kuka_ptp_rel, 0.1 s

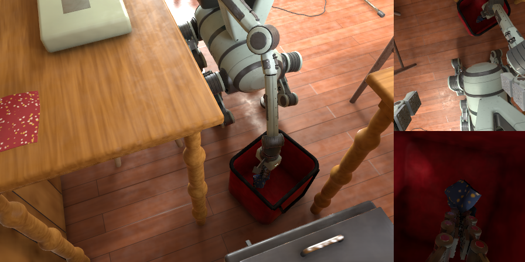R joints 69 -24 141 44 54 36 60, 583 -111 122, 0 0 -100, -95 -31 0, 2. L joints 128 38 -86 107 -53 106 -105, 403 107 807, 0 0 -100, 0 -100 0, 116. Torso joints 12. Camera 1061 -516 1276, -55 16 -82, 33 94 -4

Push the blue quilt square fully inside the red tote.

R: PTP_REL {A1 -2.11, A2 1.40, A3 -1.22, A4 -4.55, A5 -1.17, A6 3.97, A7 1.77}
R: GRIP(0.0)
L: PTP_REL {A1 -0.01, A2 -0.04, A3 -0.02, A4 -0.06, A5 -0.01, A6 0.01, A7 -0.02}
